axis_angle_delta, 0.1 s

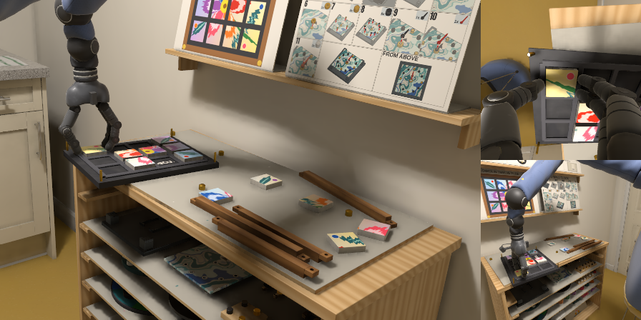R 653 132 51, 5 -3 -100, 93 -36 6, 61, tips 0 -42 176, 15 41 178, -15 41 178. Base. Camera -245 -902 493, 80 50 -33, 55 -83 7

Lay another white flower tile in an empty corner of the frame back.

position: 0.0 -0.5 1.0; rotation: 0.02 0.05 -1.00 1.5; gripper: 6.2; thumb: 0.0 0.0 0.0; index: 0.0 0.0 0.0; middle: 0.0 0.0 0.0
base: 0.0 0.0 0.0
